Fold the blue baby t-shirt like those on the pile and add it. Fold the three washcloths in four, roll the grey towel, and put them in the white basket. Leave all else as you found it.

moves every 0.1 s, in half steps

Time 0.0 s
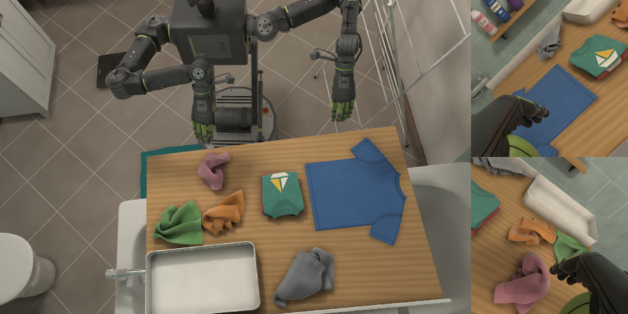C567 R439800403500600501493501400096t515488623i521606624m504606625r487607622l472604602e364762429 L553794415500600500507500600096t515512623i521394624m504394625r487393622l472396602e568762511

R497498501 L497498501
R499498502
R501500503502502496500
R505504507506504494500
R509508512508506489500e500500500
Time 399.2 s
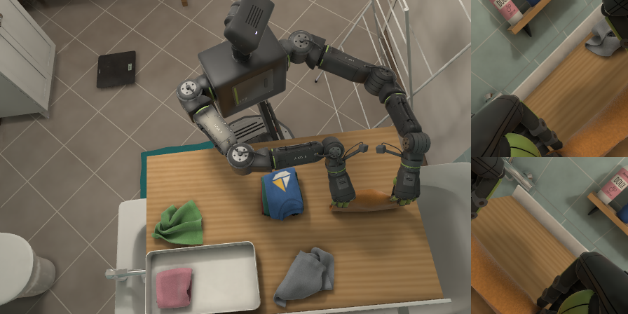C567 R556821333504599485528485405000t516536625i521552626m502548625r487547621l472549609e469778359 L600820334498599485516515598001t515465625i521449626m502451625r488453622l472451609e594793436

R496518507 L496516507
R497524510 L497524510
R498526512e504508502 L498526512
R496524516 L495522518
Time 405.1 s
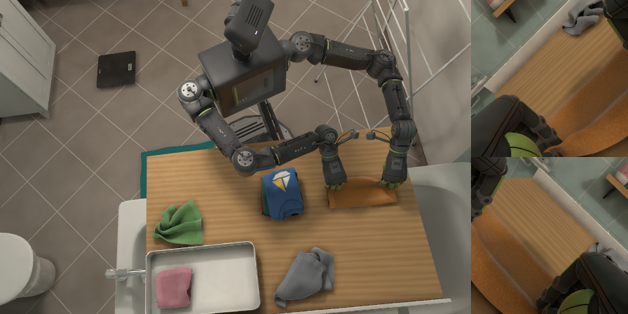C567 R554837353504599488528487405000t513539625i522550626m502551626r487547622l472549609e471790361 L598836353498599487516513598001t515463625i522446627m501448626r487453622l472452610e599798457

R500472484498500499500 L499472486
R500472484 L500474484i497526488
R498472483498500499500 L500474484498500499500e499488481
R498472483 L499472486
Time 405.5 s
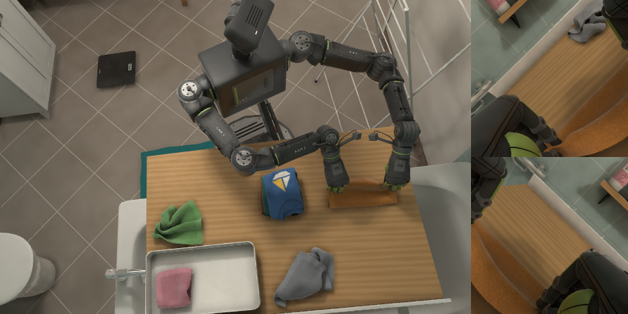C567 R555831350504599487528486405000t513539625i522550626m502551626r487547622l472549609e470787360 L598830349497599486517514598001t515463625i521446627m501448626r487453622l472452610e599797453

R497476485498500499500 L499474486498500499500
R498484492 L498484492t506456476
L496492498
hold
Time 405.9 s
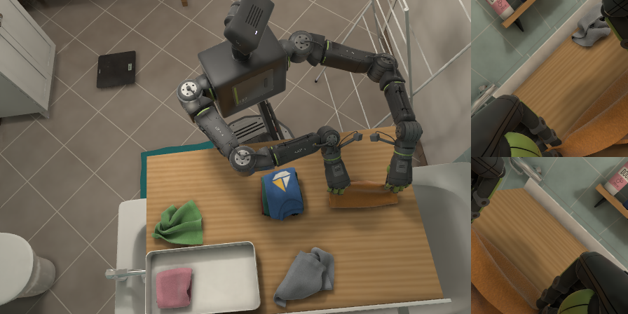C567 R555828347504599486528485405000t513539625i522550626m502551626r487547622l472549609e470785360 L598827347498599485517515597001t515462625i521446627m501448626r487453622l472452610e599796451

Lm504514493
hold
hold
hold
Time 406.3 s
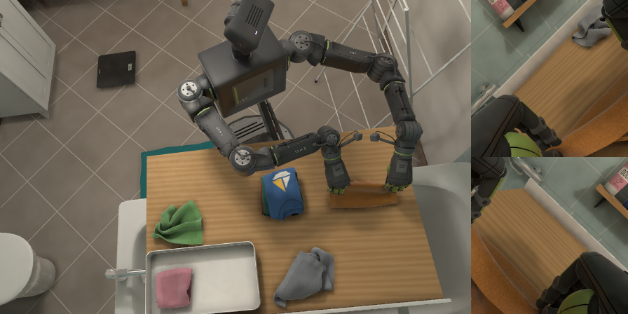C567 R555828347504599486528485405000t513539625i522550626m502551626r487547622l472549609e470785360 L598827347498599485517515597001t516462625i521445627m505447627r487453622l472452610e599796451

R497498505498500499500 L498508508
R498500508 L496518516
R499502511497500501500e503496504 L494522520503500499500
R497500510496500500500 L495522518
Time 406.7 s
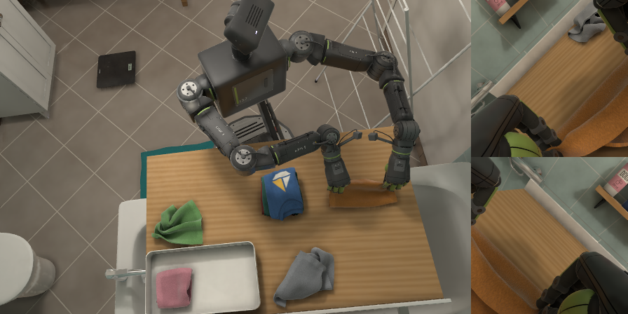C567 R555829349504599484528484405000t513539625i522550626m502551626r487547622l472549609e470785360 L598831350498599486517514598001t516462625i521445627m505447627r487453622l472452610e599797454

R498500508 L495522518
R498502508498500499500 L495522518
R497502510498500499500 L495520518503500499500
R497500510496500498500 L495522518
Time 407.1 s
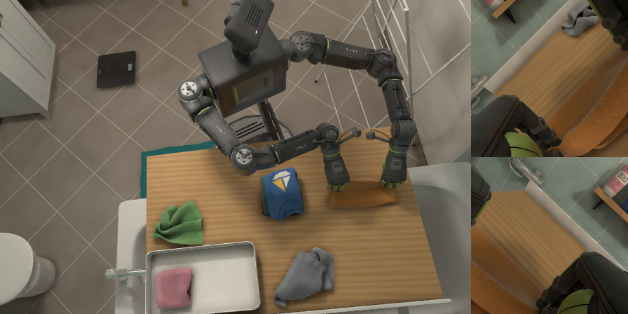C567 R555830350505598482528482406000t513539625i522550626m502551626r487547622l472549609e471785360 L598837354498599487517513598001t516462625i521445627m505447627r487453622l472452610e599798458

R499500511 L495522518
R500500509498500499500 L495520518502500501500
R497500505 L496510512
hold
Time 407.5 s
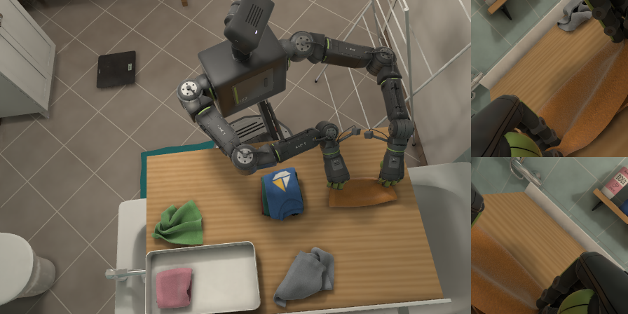C567 R555830352506598481528480406000t513539625i522550626m502551626r487547622l472549609e471786361 L597840357498599488517512598001t516462625i521445627m505447627r487453622l472452610e600799460

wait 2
Lt505457477l500499500
Lt503469485i498517492m499507495r500495500l499495500
Lt500494496i500499498m499493498r500487501l498486501
Lt500512499i501489499m500488499r500479500l500481500
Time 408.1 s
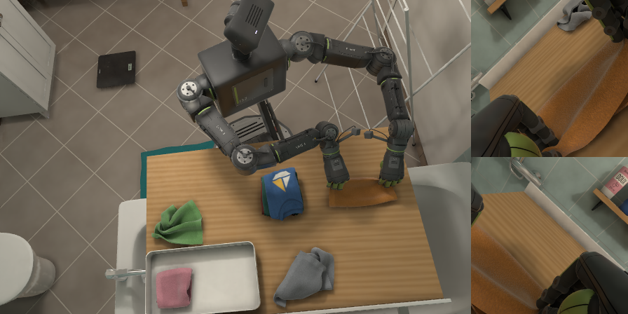C567 R555830352506598481528480406000t513539625i522550626m502551626r487547622l472549609e471786361 L597840357498599488517512598003t515462625i518443627m503445626r487448622l471446610e600799460

Lt500515499i503483500m501486499r500482500
Lt500516500i501487499m501487500
Lt500507500i500495499m500494500l501495499
Lt500501500i500501499
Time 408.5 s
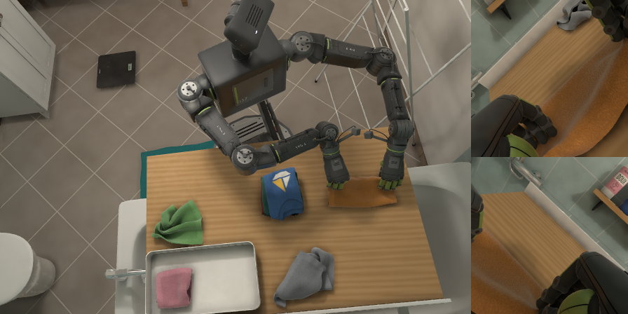C567 R555830352506598481528480406000t513539625i522550626m502551626r487547622l472549609e471786361 L597841357498599488517512598033t515477624i521429625m504429625r487430622l472431609e600799460

Li500502500
Lm500501500l500499500
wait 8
L492494502501504498500t500496500i500505500m500504500r500506500l500505500
L486492506504508497500
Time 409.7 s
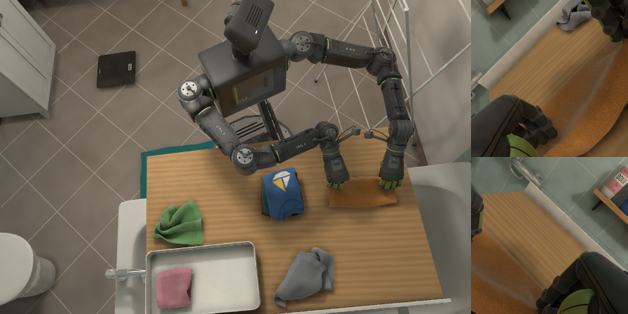C567 R555830352506598481528480406000t513539625i522550626m502551626r487547622l472549609e471786361 L597840357498599488518512598029t515475624i521432625m504431625r487431622l472429609e600799460

L483492507505510498500t500496500i500505500m500504500r500506500l500505500
L486492506505508498500t500496500i500505500m500504500r500506500l500505500
L491492504503504499500i500505500m500504500r500506500l500505500
Lt500497500i500505500m500504500r500506499l500505500
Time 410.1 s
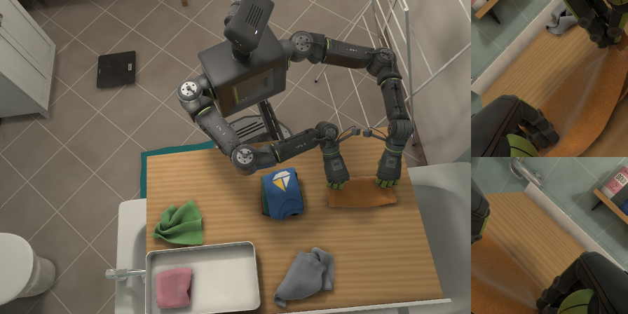C567 R555830352506598481528480406000t513539625i522550626m502551626r487547622l472549609e471786361 L594839358498600492523508597017t515470624i521439625m504437625r487439622l472437609e600798459

Lt500496500i500505500m500504500r500506499l500505500
Li500505500m500504500r500506500l500505500
Lt500496500i500505500m500505500l500505500
Lt500496500i500506500m500505500r500505500l501505500
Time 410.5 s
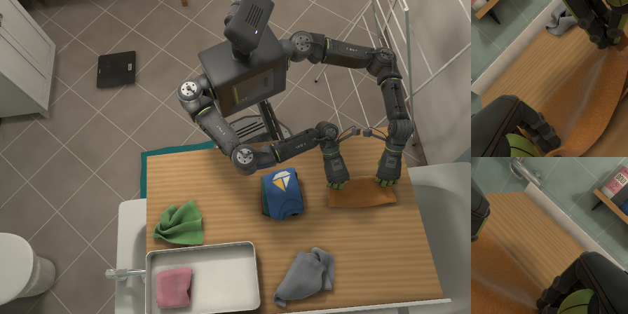C567 R555830352506598481528480406000t513539625i522550626m502551626r487547622l472549609e471786361 L594839358498600492523508597008t515466624i521444626m504442625r487446622l472443609e600798459

L497498501t500496500i500506500m500505500r500506500l501505500
Lt500495500i500507499m500505500r500506500l500505500
Lt500494500i500507498m500505500l500505500
Lm500506500
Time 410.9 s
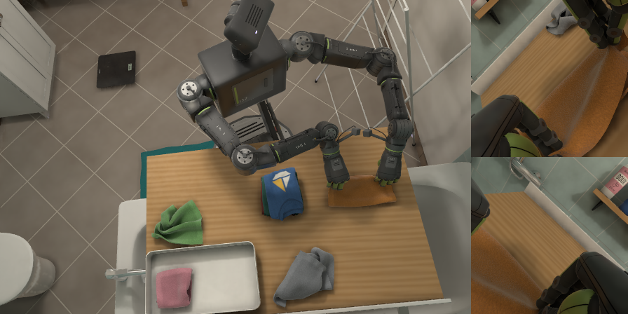C567 R555830352506598481528480406000t513539625i522550626m502551626r487547622l472549609e471786361 L594839358498600492523508597004t516466626i522448626m504446626r487453622l472449609e600798459

Lt499497499i499504499m500507499
Lt500487496i498507497m500504497
Lt502471489i497516493m500507495
Lt505458480i497522490m501510494
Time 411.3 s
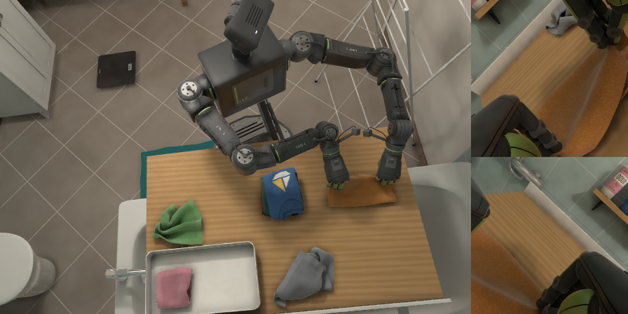C567 R555830352506598481528480406000t513539625i522550626m502551626r487547622l472549609e471786361 L594839358498600492523508597003t515467626i521450626m504449626r487453622l472451609e600798459

Lt506455476i499523488m501512493
hold
Lt506456477
hold
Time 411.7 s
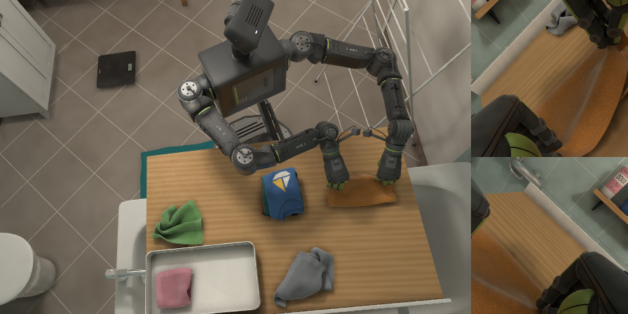C567 R555830352506598481528480406000t513539625i522550626m502551626r487547622l472549609e471786361 L594839358498600492523508597000t515464625i521447626m501449625r487453622l472451609e600798459

R497496501 L498496499
R499494497500498500500 L499486493i497526487
R498490495 L501474485497500501500
R498490492502496501500 L501470482
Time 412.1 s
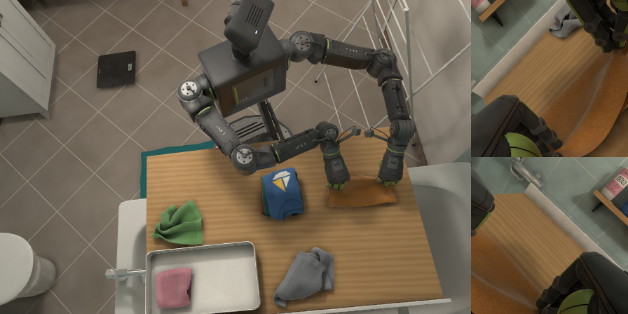C567 R555829351505598481529481406000t513539625i522550626m502551626r487547622l472549609e471786361 L595836356498600491523509597000t515463625i522447626m501449626r487453622l472451609e599798458

R498490492 L499470481496500500500m504512494
R498490492503496499500 L502470480496500500500
R498490492503496499500 L502472483496500500500
R498490492500496500500 L501472482
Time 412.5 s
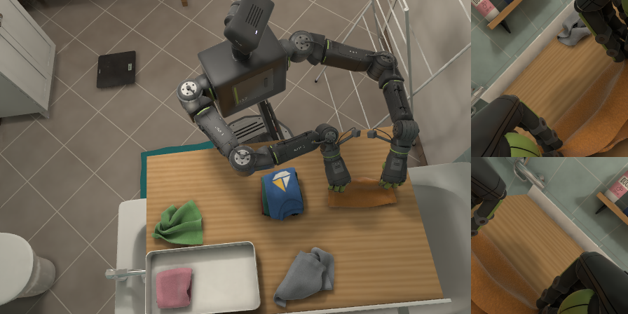C567 R555827349506598483532482407000t513539625i522550626m502551626r487547622l472549609e470785360 L596830351498599488523512596000t517463625i522447626m508449626r487453622l472451609e599797454

R498490492500496500500 L501470482497500501500
R498490492502496501500 L501470482495500502500
R498490492502496501500 L502472483
R497492496 L500482491
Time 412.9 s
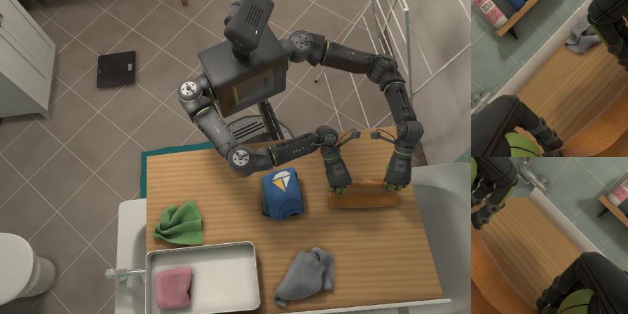C567 R556826347505599484535483408000t513539625i522550626m502551626r487547622l472549609e468784359 L597825347497599485523515596000t517463625i522447626m508449626r487453622l472451609e598796450

hold
hold
hold
R496480486 L496480491498500499500
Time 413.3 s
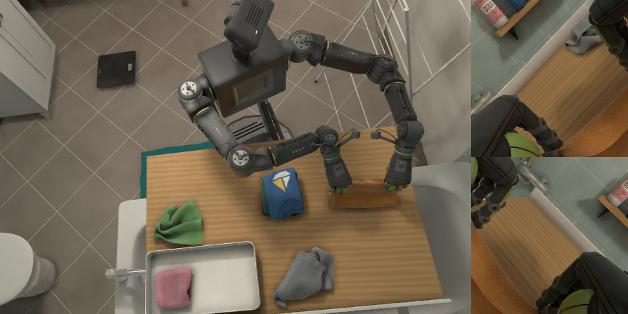C567 R556825347505599484535483408000t513539625i522550626m502551626r487547622l472549609e468784359 L597824347497599485523515596000t517463625i522447626m508449626r487453622l472451609e598795450

R496462473498500499500 L495462479497498501500
R495454468 L494452474497498501500
R494454469498500499500e493472496 L495454475497498501500e495478475
R494454469 L494454477496496500500
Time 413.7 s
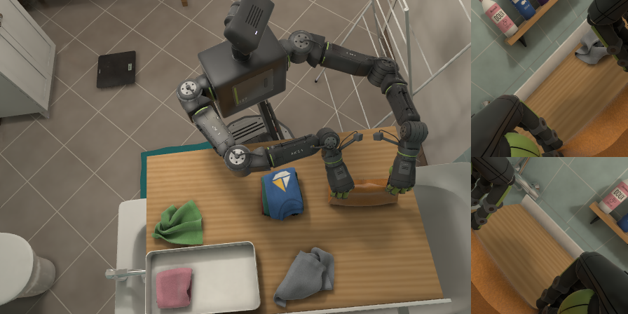C567 R555816339506598483535482408000t513539625i522550626m502551626r487547622l472549609e467779358 L596815341496598483521517596000t517463625i522447626m508448626r487453622l472451609e597792444

R496456470496500498500 L494454477496496500500
R496454470e497460501 L495454475496498500500
R495452468498500499500e496452503 L495452475496498500500
R493448467495500497500 L495448472495498502500
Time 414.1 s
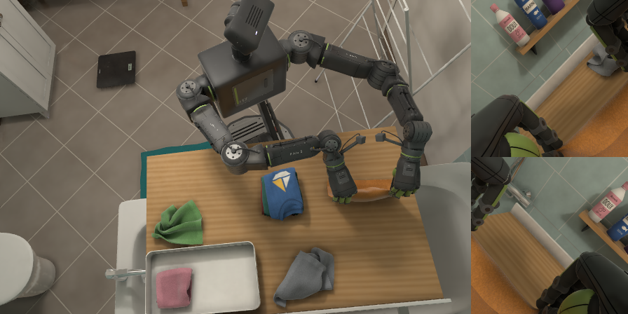C567 R555808333507598482535480408000t513539625i522550626m502551626r487547622l472549609e465771357 L596806336496598480520520596000t517463625i522447626m508448626r487453622l472451609e596788439

R494446469493500496500 L494446469493498501500
R494444469493500496500 L494444469491500500500
R494442469490500497500 L494442469490500501500
R492444468490500497500 L495446468492500502500
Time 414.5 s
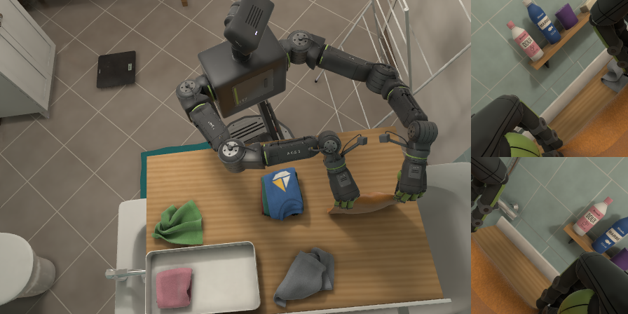C567 R554794324509596475534473410000t513540625i522550626m502551626r487547622l472549609e464766357 L595793328495596474519527594000t517463625i522447626m508448626r487453622l472451609e593783432

R494448465491500495500 L496450466491500500500
R497458460491500495500 L496456461490500501500
R498466458490500497500 L498464458490500501500
R499472456490500497500 L500472454490500501500
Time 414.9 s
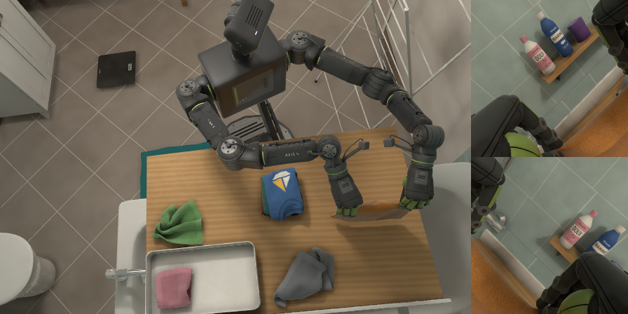C567 R554786315511594469533467412000t513540625i522550626m502551626r487547622l472549609e464763358 L595784318493594467519533592000t517463625i522447627m508448626r487453622l472451609e587778423

R500476457491500495500m503487493 L501476455490500501500i496527487
R498484474493500496500 L498484474493500501500
L497492494
L498498504498498499500
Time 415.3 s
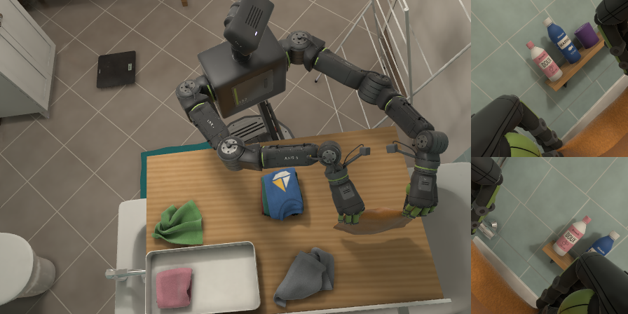C567 R555783310513593465533463413000t513540625i522550626m503552626r487547622l472549609e464762358 L595782313493593464519537591000t516463625i522447626m508448626r487453622l472451609e583775417

hold
L496498503
hold
hold
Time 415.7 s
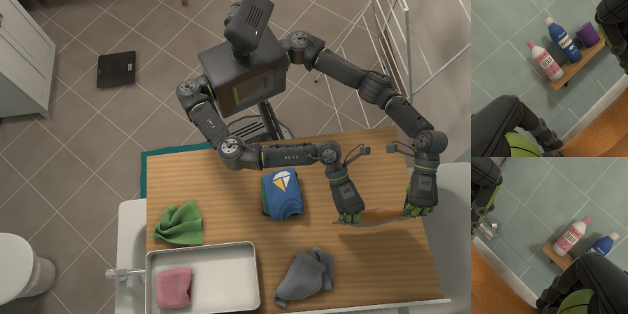C567 R555783310513593465533463413000t513540625i522550626m503552626r487547622l472549609e464762358 L596782313493593463518537591001t516463625i522447626m508448626r487453622l472451609e583776418

L495496502
L494496503
R497498501
L496498503
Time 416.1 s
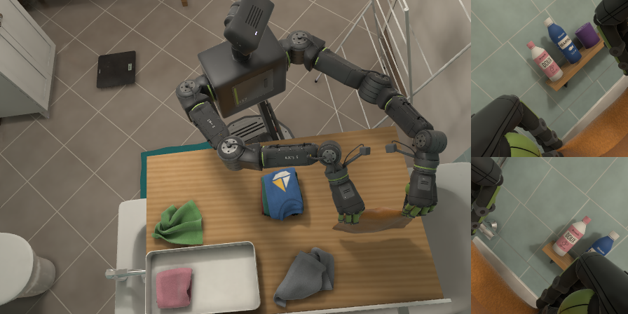C567 R555783310513593465533463413000t513540625i522550626m503552626r487547622l472549609e464762358 L595782313493593463518537591001t516463625i522447626m508448626r487453622l472451609e583776418

hold
hold
R496498503
hold
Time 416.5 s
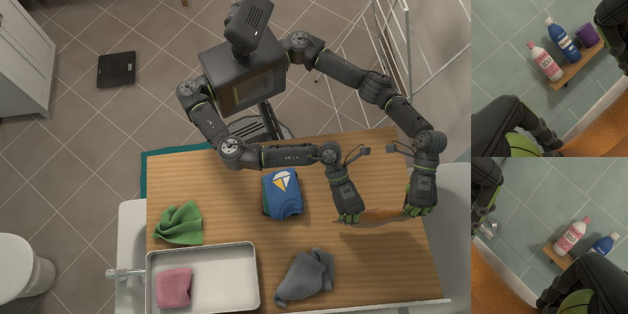C567 R555783310513593465533463413000t513540625i522550626m503552626r487547622l472549609e464762358 L595782313493593463518537591001t516463625i522447626m508448626r487453622l472451609e583776418

hold
hold
hold
hold
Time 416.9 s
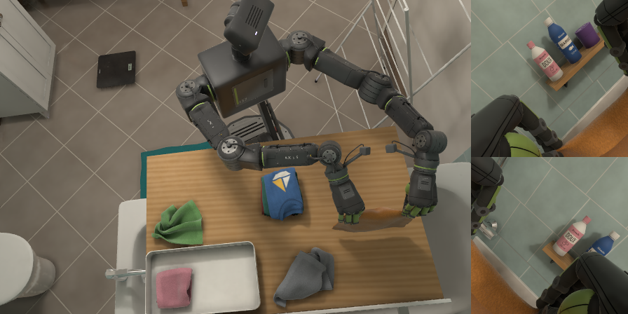C567 R555784310513593465533463413000t513540625i522550626m503552626r487547622l472549609e464762358 L595782313493593463518537591001t516463625i522447626m508448626r487453622l472451609e583776418

hold
hold
hold
hold
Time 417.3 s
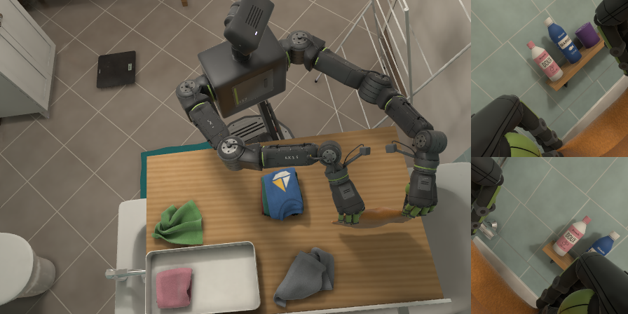C567 R555783310513593465533463413000t513540625i522550626m503552626r487547622l472549609e464762358 L595782313493593463518537591001t516463625i522447626m508448626r487453622l472451609e583776418

hold
hold
hold
hold
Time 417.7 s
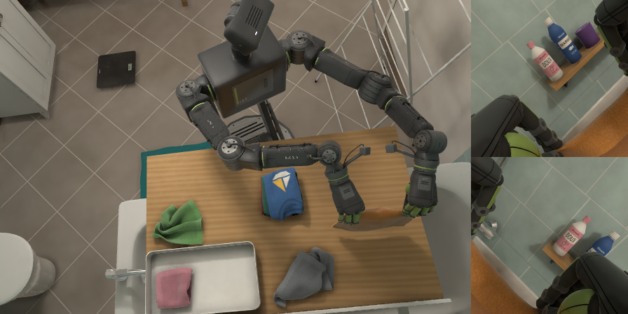C567 R555783310513593465533463413000t513540625i522550626m503552626r487547622l472549609e464762358 L595782313493593463518537591001t516463625i522447626m508448626r487453622l472451609e583776418

hold
hold
hold
hold
